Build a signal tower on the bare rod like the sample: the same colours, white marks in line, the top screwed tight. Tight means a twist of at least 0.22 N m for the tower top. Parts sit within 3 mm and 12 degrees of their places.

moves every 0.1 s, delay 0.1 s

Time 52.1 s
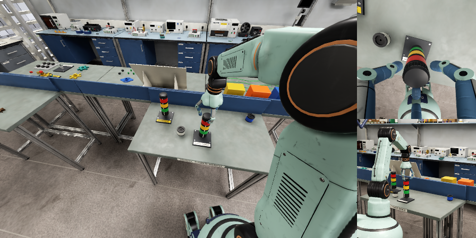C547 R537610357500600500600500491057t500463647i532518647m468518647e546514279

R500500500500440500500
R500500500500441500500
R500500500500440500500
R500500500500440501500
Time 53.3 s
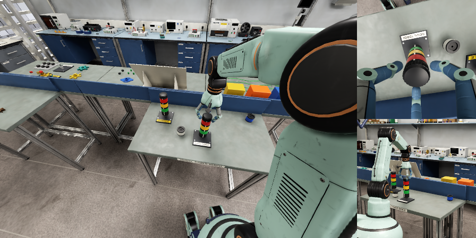C547 R537610357500600500421500562057t500463647i532518647m468518647e546514279

R500500500500440500500
R500500500500440500500t500506500i495497500m510495500
R500500500500441500500
R500500500500453500500t500506500i495497500m505497500
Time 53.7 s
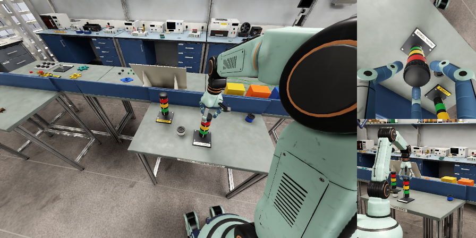C547 R537610357500600500406500467048t500468647i529516647m473515647e546515279

R500500500500477500500t500506499i499499499m501500499
Rt500504499i494496498m507497498
Rt500508497i488493496m513494495
R500500500500514500500t500511496i484490494m518491493
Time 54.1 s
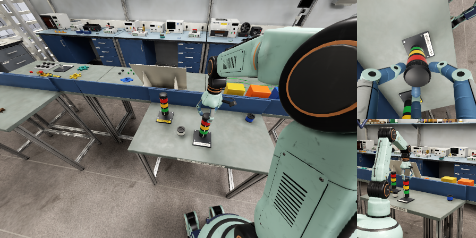C547 R537610357500600500414500448045t500470647i528516647m473514647e546515279

R500500500500537500500i485491494
R500500500500554500500m516492494
R500500499500559500500i484493494
R500500499500560500500m515492494
